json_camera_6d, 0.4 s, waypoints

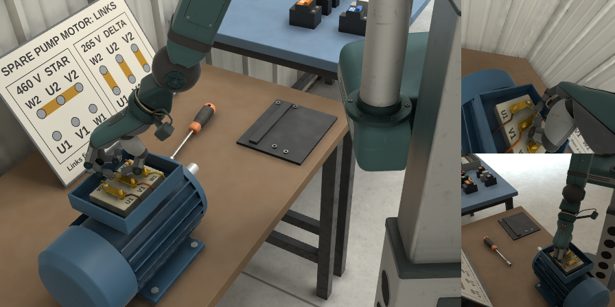R -194 41 1012, 2 81 58, -100 -4 9, 4, tips 16 34 105, 21 61 108, 6 44 71. Base. Camera 868, -6 -77 -64
{"arm": {"position": [-0.194, 0.041, 1.012], "rotation": [-0.094, 0.579, -0.810, -0.995, -0.042, 0.086], "gripper": 0.004, "thumb": [0.016, 0.034, 0.105], "index": [0.021, 0.061, 0.108], "middle": [0.006, 0.044, 0.071]}, "base": [0.000, 0.000, 0.000]}

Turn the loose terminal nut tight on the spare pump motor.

{"arm": {"position": [-0.194, 0.041, 1.012], "rotation": [-0.093, 0.578, -0.810, -0.996, -0.042, 0.085], "gripper": 0.000, "thumb": [0.011, 0.040, 0.105], "index": [0.025, 0.053, 0.107], "middle": [0.006, 0.044, 0.071]}, "base": [0.000, 0.000, 0.000]}
